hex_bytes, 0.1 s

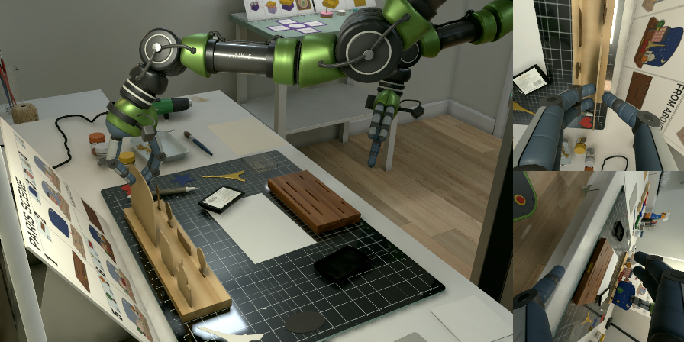R 264 534 1103, -31 55 -78, -8 -83 -55, 100, tips 0 -59 146, 12 58 147, -12 58 147. L -219 497 906, 0 100 0, -89 0 -45, 10, tips 0 14 145, 12 -12 147, -12 -14 146. Base. Camera 634, 0 47 88, 100 0 0

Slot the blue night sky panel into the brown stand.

800800800800800800347800800800800800800800800800800800800800800800FB28007F280080081180080080D800800800800
